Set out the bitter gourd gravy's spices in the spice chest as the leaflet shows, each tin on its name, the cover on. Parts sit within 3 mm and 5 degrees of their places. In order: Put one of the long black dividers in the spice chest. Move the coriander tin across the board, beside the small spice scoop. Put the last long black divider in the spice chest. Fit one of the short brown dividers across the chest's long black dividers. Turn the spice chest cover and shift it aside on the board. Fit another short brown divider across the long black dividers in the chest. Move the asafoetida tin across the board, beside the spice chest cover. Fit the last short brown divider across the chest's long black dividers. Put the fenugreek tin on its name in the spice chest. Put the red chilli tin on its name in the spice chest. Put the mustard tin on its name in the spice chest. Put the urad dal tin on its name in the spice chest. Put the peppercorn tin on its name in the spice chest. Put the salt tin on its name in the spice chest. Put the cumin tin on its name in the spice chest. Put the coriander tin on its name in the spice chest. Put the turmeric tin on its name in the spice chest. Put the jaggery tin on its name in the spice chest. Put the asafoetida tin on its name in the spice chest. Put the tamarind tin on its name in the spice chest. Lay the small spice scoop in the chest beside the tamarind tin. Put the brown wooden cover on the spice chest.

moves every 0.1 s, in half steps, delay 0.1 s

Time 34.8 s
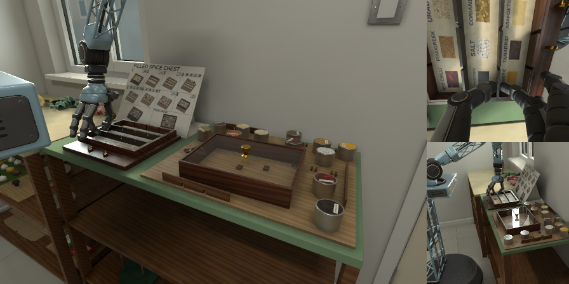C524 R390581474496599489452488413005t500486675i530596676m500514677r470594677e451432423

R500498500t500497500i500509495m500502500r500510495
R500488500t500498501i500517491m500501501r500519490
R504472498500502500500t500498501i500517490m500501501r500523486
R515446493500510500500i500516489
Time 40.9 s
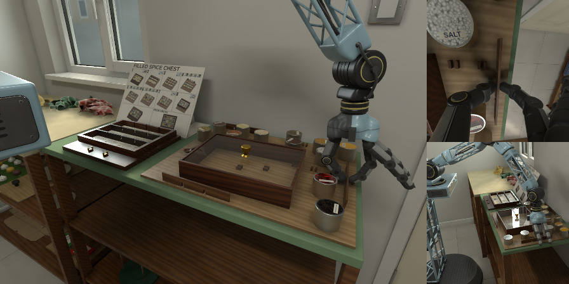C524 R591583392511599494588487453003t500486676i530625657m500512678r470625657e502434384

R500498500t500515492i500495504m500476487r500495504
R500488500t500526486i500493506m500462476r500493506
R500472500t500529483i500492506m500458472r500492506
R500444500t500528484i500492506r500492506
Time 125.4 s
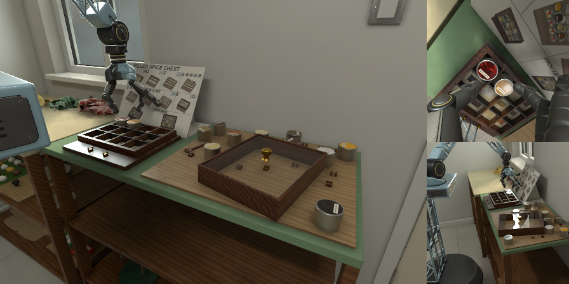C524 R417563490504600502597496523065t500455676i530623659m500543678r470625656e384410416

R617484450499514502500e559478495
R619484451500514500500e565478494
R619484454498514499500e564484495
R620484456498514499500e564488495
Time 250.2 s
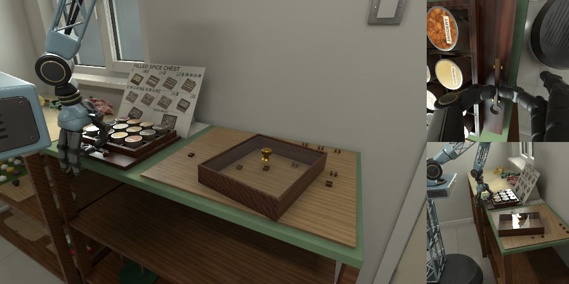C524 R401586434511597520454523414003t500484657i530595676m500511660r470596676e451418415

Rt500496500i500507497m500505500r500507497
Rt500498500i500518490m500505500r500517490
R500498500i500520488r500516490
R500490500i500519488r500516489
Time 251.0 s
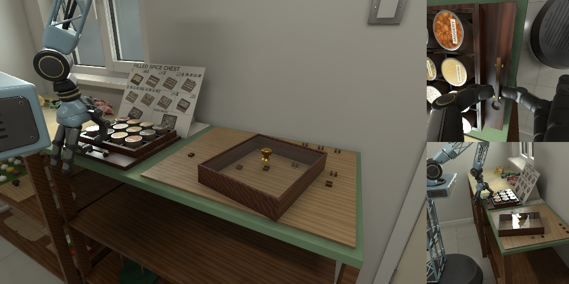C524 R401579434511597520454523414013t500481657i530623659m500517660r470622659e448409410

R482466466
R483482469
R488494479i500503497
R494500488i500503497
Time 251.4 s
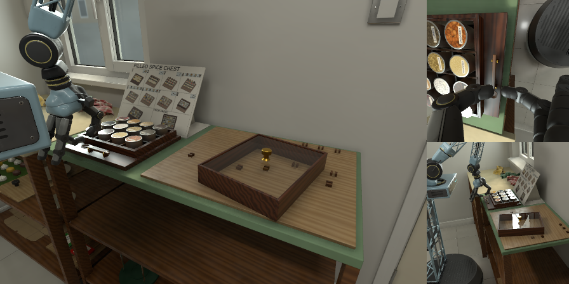C524 R398573429511597520454523414013t500481657i530622659m500517660r470625657e446405406

hold
hold
hold
Rt500498504m500503503
Rt500483515i500504496m500518514
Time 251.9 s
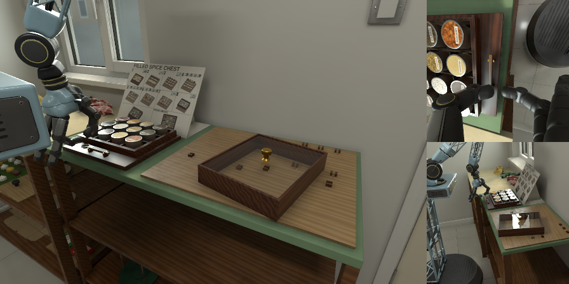C524 R397573428511597520454523414014t500480658i530622659m500517660r470625657e445405407

Rt500459522m500545521
Rt500441516m500560515
Rt500444505m500553504
Rm500532497
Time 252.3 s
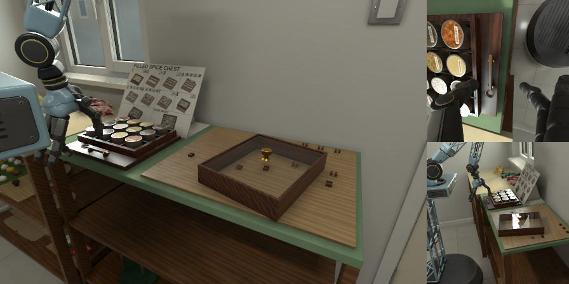C524 R397573428511597520454523414126t500427680i530622659m500577681r470625657e445405407

Rt500480496
Rt500492497
hold
R501494498
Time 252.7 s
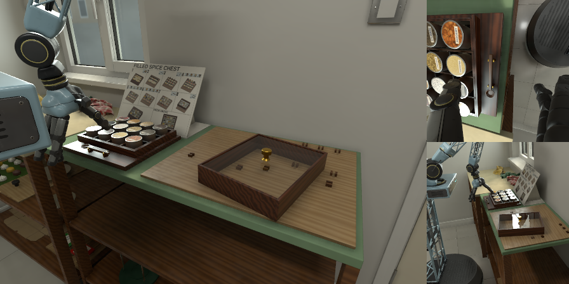C524 R397573428511597520454523414152t500408676i530622659m500590679r470625657e445405407

R503482499
R519470496499504502500t500502500i500502498m500497500
R550466491497510501500t500506500m500493500e522458447
R583470485496516502500t500509500m500491500
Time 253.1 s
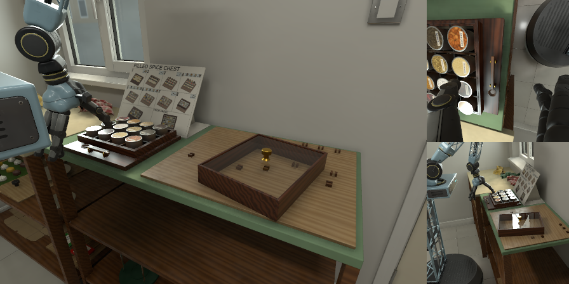C524 R400569427511598519452522415152t500409676i530622660m500588679r470624657e445401403

R609480483495522504500t500511499i500503497m500490499
R623486480495526504500t500510499m500490499
R628490479495528504500t500508499m500490499
R628490479495528504500t500507500m500490500
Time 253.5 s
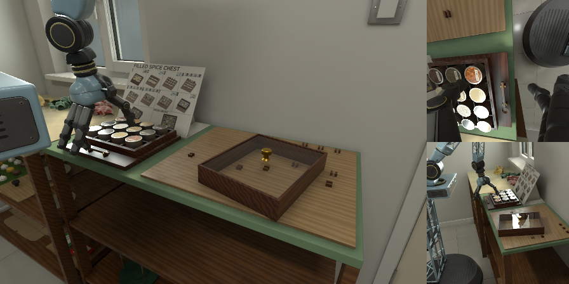C524 R427564423511598513436517425126t500423676i530621661m500573678r470624657e457391385

R628490479495526504500t500506500m500490500e544482436
R628490479496526502500t500507500m500489500e549488436
R630490477496528502500t500508500m500489500e551494436
R628490479495528504500t500508500m500489500e540494442
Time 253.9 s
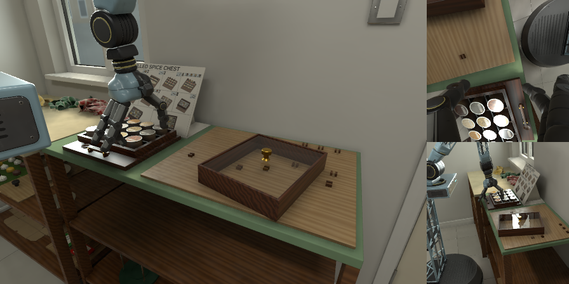C524 R454562418510599508422513439106t500430676i530620661m500560678r470624657e467388371

R627490478495526504500t500508500m500489500e523490455
R628488479497526505500t500508500m500488500e518492464
R628488479497528505500t500509500m500488500e520498468
R630490477497528505500t500509500m500488500e523504470
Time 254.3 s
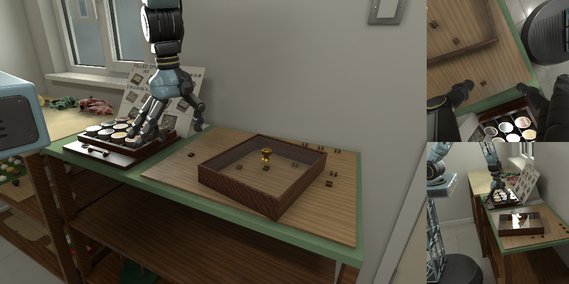C524 R478560414508600504412509453087t500438676i530620661m500548678r470624657e471387363

R628490479497526505500t500510500m500489500e532510468
R627488481498526503500t500509500m500489500e547516460
R628490479499526504500t500509500m500495500e558524450
R630492478499528504500t500510500m500495500
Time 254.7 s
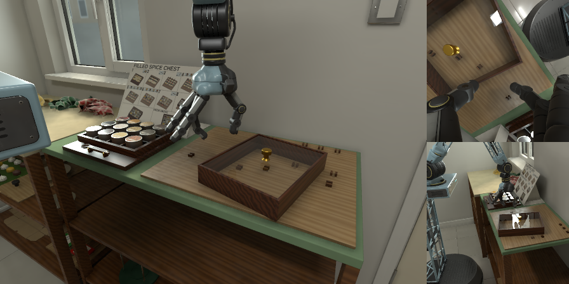C524 R505558410504600501404504471063t500448676i530620661m500535678r470624657e479389355

R628490479499528504500t500511500m500497500
R616496480499524504500t500512500m500497500
R597510482499520504500t500512500
R566520489499514502500t500507498i500503497m500487497r500498502
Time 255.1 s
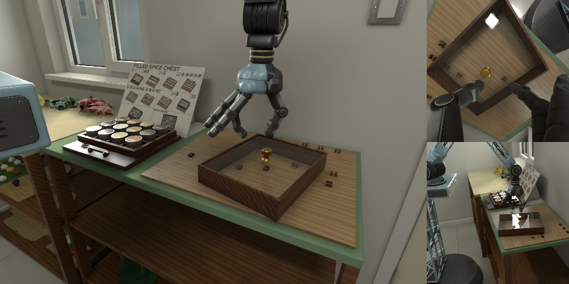C524 R531557405500600500401500490047t500460676i530620661m500531678r470624657e492396345

R531524497t500501500i500504496m500499500r500500499
R506518499t500502500
R500510500t500502500i500503497m500506501
R500506500t500503500r500503497
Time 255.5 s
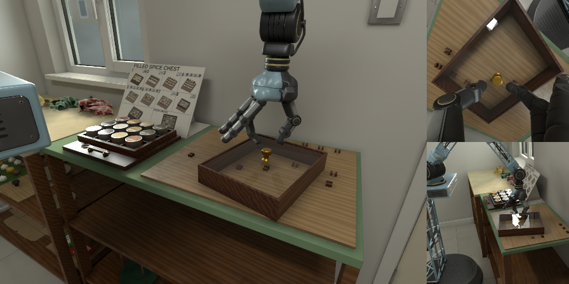C524 R537561404499600500400499494040t500465676i530620661m500528678r470621661e498402344

R499504502i500503497r500503497
Ri500506494r500503497
hold
Rr500503497
Rr500506494
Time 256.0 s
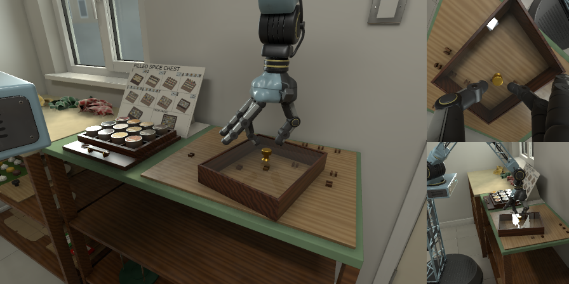C524 R537562404499600500400499494040t500467676i530619662m500530678r470618663e498402345

hold
R500506500
R500514500
R499526502
R497538501
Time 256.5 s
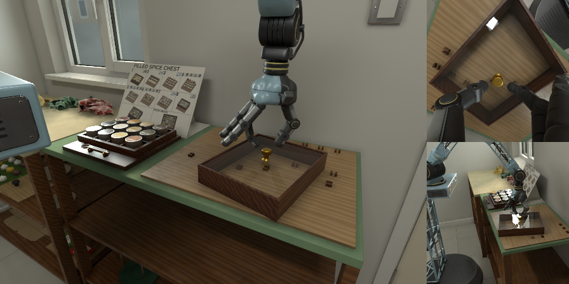C524 R537564404499600500400499494040t500467676i530619662m500530678r470619662e498403345

R498540499
R500530500
R500514500t500503500m500497500
R500506500t500504500m500496500
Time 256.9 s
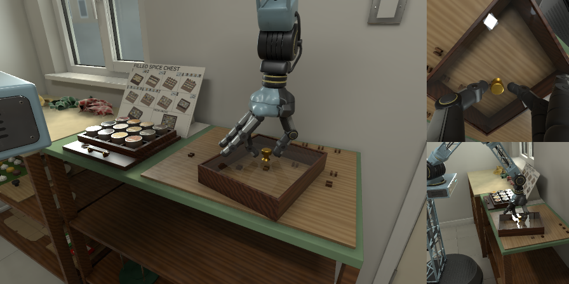C524 R537571404499600500400499494039t500468676i530619662m500530678r470619662e502408348

R500504500t500504500m500496500
Rt500504500m500496500
R500502500t500504500m500496500
Rt500504500m500496500
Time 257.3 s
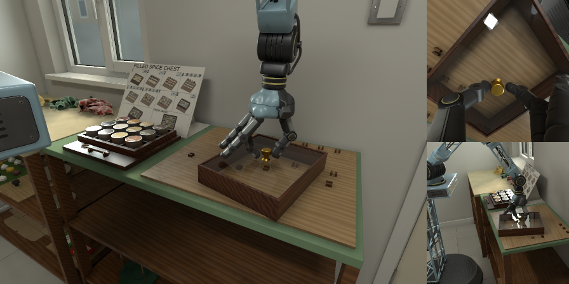C524 R537572404499600500400499494029t500473676i530619662m500525678r470619662e502408349

R500500500t500504500m500496500
Rt500499500m500496500
Rm500496500
R500498500t500505499i500505495m500493498r500505495
R500494500t500519494i500502498m500476490r500502498
R500490500t500529488i500499501m500461479r500499501
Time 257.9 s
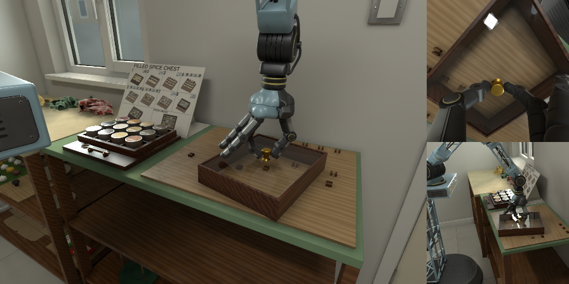C524 R537571404499600500400499494023t500474676i530619662m500521678r470619662e502408349

R500484500t500531486i500495504m500456474r500496503
R500474500t500531485i500494504m500455473r500495504
R499468502i500494504r500494504
R492454504500502500500i500494504m500457475r500494504
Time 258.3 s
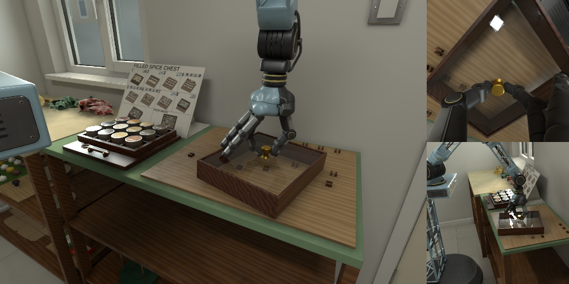C524 R537569404499600500400499494017t500478675i530613666m500518677r470614666e501406348

R480434511500506500500i500492505r500495503
R462424520500512500500t500528487r500494504
R440434531499518502500i500495503r500494504
R424456540499524502500i500496502r500495503
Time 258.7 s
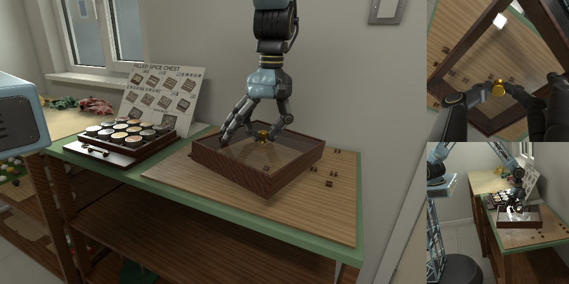C524 R533557406500600500400500499017t500478675i530605672m500518677r470608670e494398346

R415478546500528500500
R412488546500528500500
R412492546499528502500i500497501r500499500
R412494546499528502500
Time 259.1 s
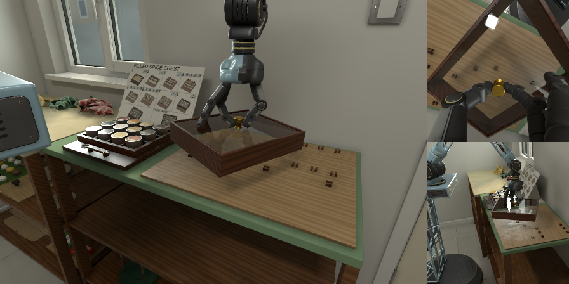C524 R514552417500600500402500520017t500478675i530601674m500518677r470602673e480390356

R412494546499528502500i500496502r500498501
R412492546500528500500i500496502r500496502
R412492546500528500500
R411494545499528502500
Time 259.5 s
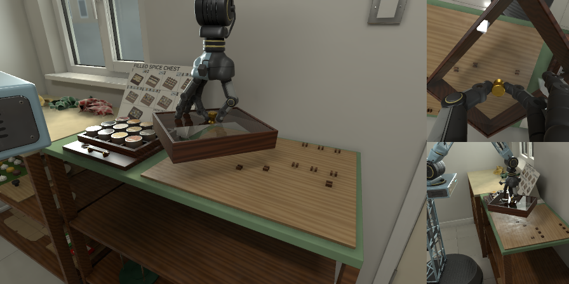C524 R495551427500600500409499541017t500478675i530598675m500518677r470600674e469387367

R412492546499528502500
R412492546500528500500
R412494546500528500500i500497501r500497501
R412494546502528501500
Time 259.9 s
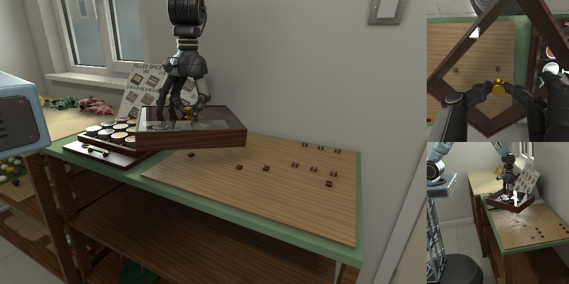C524 R476551437499600500419499559016t500478675i530597675m500518677r470599675e458386376

R413492545502528501500
R412492546500526500500r500497501
R412492546500526500500
R412494546499528502500
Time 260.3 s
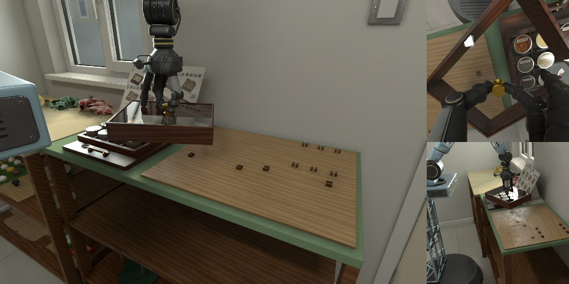C524 R460550446499600501432499573016t500478675i530596676m500518677r470597675e449385382

R413492545500528500500
R412492546502528501500
R411492548502528501500
R412496546500528500500e433508534
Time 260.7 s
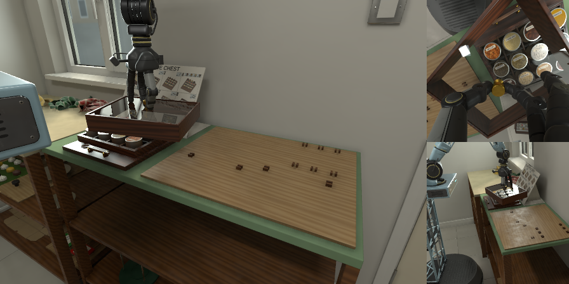C524 R438549457499600501451499587016t500478675i530596676m500518677r470596675e434386391

R412498546500528500500
R421514540500524500500
R442538531502518501500
R466548518502512501500
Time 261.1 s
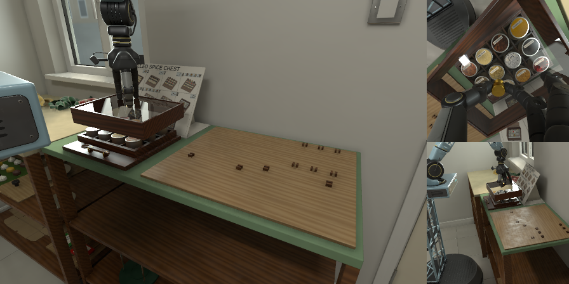C524 R423551465499600501467499594016t500478675i530596676m500518677r470596675e424389397

R485538507
R496520499
R502506497
R501500498
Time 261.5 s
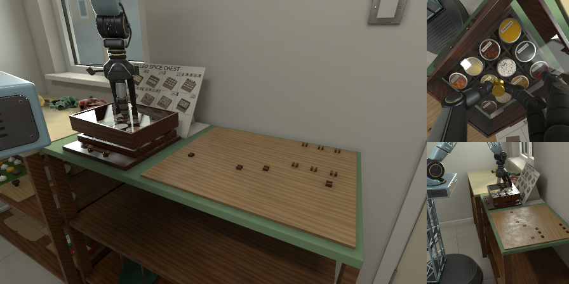C524 R418560468499600501472499596016t500478675i530596676m500518677r470596675e421394404

hold
hold
hold
hold
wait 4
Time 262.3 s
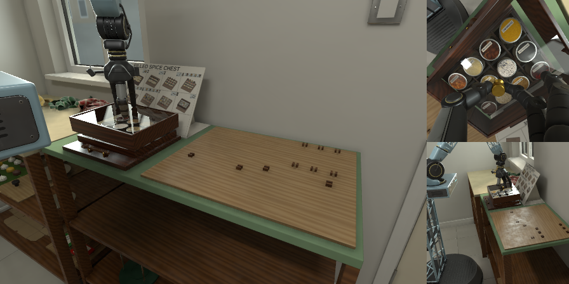C524 R418560468499600501472498596016t500478675i530596676m500518677r470596675e421394404

hold
R500498500498500499500
R500500500497500498500
R500506500495500497500
R501510498492500497500
R499514497
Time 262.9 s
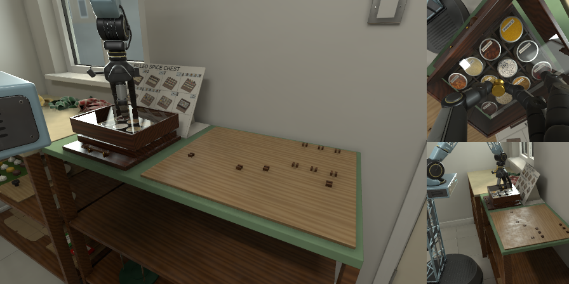C524 R418562468500600498472502596016t500478675i530596676m500518677r470596675e419397406

R500518500498500499500
R500518500
R500514500
hold
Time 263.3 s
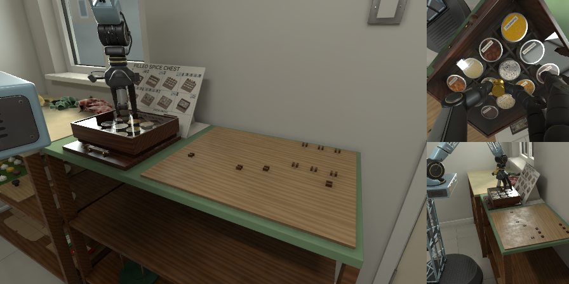C524 R418566468501600496472504596016t500478675i530596676m500518677r470596675e419400409

R501498498
hold
hold
R499502497
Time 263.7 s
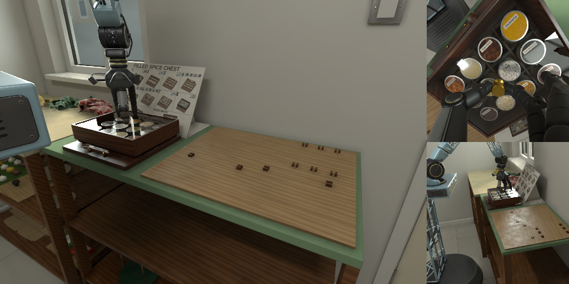C524 R418567468501600496472504596016t500478675i530596676m500518677r470596675e419400410

R499508497
R500510500
R500512500t500522491m500466483
R500506500500500500500t500508498i500499500m500488496r500499500
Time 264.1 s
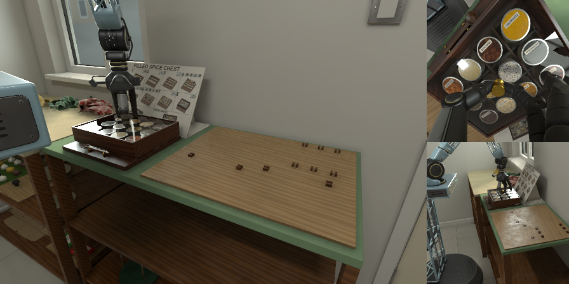C524 R418570468501600496472504596017t500478675i530596676m500518677r470596675e419402411

R500502500t500499500i500499500m500499500r500499500
Ri500501500m500501500r500501500
Rt500500499i500501500r500501500
Rt500500499m500502500
Rt500498500i500499500m500504501r500499500
Rt500493500i500506497m500510501r500506497
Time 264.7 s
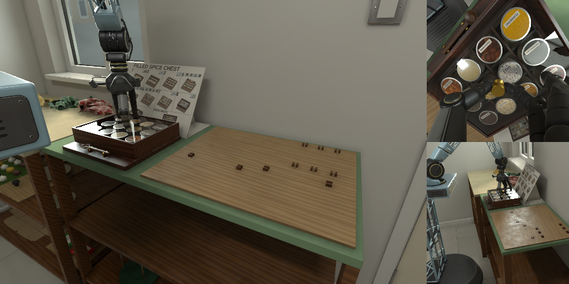C524 R418570468501600497472504596021t500475675i530596675m500519676r470597675e419402412

Rt500496501i500513494m500508502r500509495
Rt500495500i500516491m500512502r500517491
Rt500493500i500516489m500515502r500520487
Rt500494500i500508494m500517502r500515489
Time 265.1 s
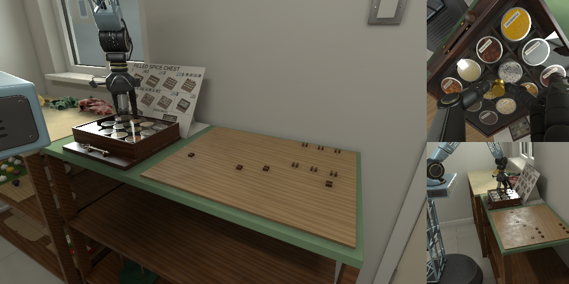C524 R418570468501600497472504596033t500469675i530611668m500526677r470614666e419402411

R500502500i500509493m500516502r500510492
Ri500506495m500514502r500506495
R500502500i500505496
R500494500i500505496m500509502
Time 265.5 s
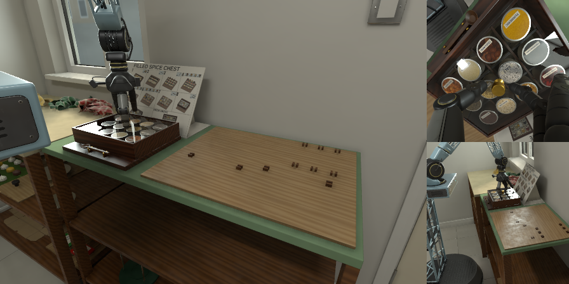C524 R418570468501600497472503596047t500465675i530616665m500536677r470624658e419401411

R500480500m500507502r500501499
R498456499i500505496m500500501r500502498
R497434493t500494500i500505495m500498499
R489424478502500501500t500491500m500501499
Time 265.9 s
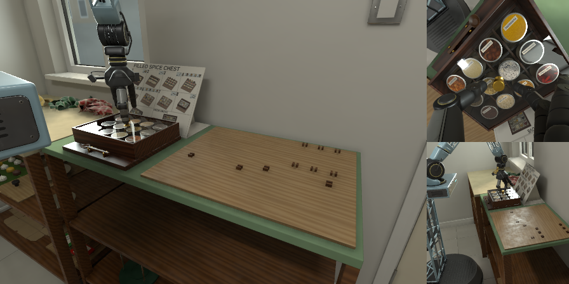C524 R418561467501600497472503596053t500464675i530621660m500541679r470623659e419396406

R480422459t500488500i500504496m500505499r500503497
R472428449503500499500t500487501i500503497m500509500
R471440451504500501500t500487500i500503497m500510500
R479460464m500508500
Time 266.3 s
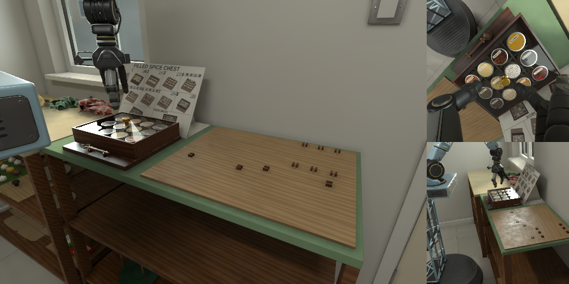C524 R412546458501600500472500596074t500451676i530620662m500548678r470622659e416383391

R490476479t500494500i500503497
R495490489i500503497
R496496495i500506494
R499496497i500507494
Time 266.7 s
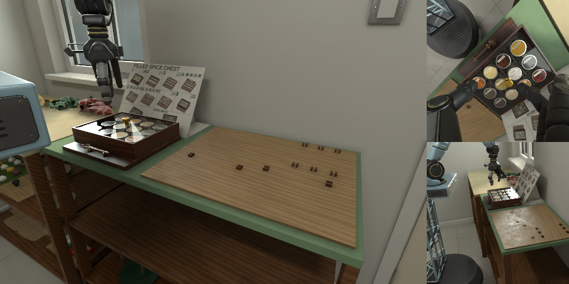C524 R411543455500600500472500596084t500445676i530618663m500553678r470622659e415381387

hold
R500498500i500504497
Ri500503497
hold
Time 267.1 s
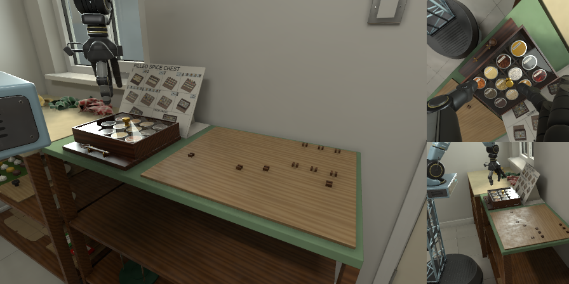C524 R411543455500600500472500596084t500445676i530623658m500553678r470622659e415380387

hold
hold
hold
hold
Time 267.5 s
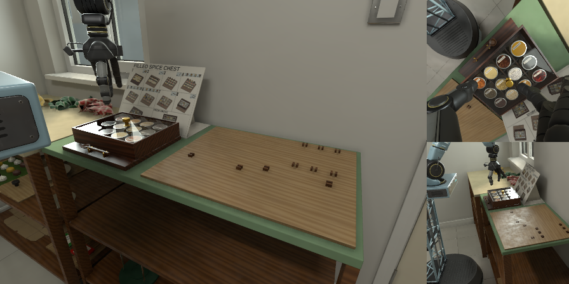C524 R411543455500600500472500596084t500445676i530625657m500553678r470622659e415380387

hold
hold
hold
hold
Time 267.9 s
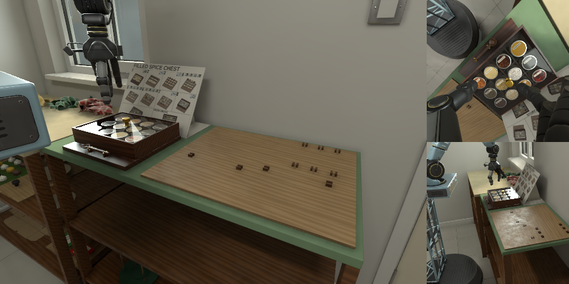C524 R411543455500600500472500596084t500445676i530625657m500553678r470622659e415380387

done
